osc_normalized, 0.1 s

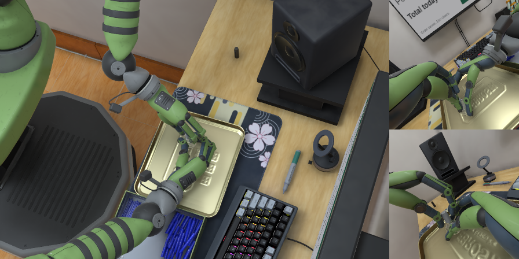R 595 105 23, -42 77 -48, 83 54 14, 25, tips 15 23 147, 23 62 144, 5 64 144. L 596 108 63, 28 -3 -96, -94 19 -28, 25, tips 15 -21 147, 23 -61 144, 6 -61 144. Camera 939 -325 1309, -24 33 -91, 92 38 -11

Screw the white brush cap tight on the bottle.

[0.000, 0.000, 0.000, 0.000, 0.000, 0.000, 0.82, 0.000, 0.000, 0.000, 0.000, 0.000, 0.000, 0.000, 0.000, 0.000, 0.002, -0.006, 0.002, 0.001, 0.003, 0.298, 0.58, 0.000, 0.000, 0.000, 0.000, 0.000, 0.000, 0.000, 0.000, 0.000]
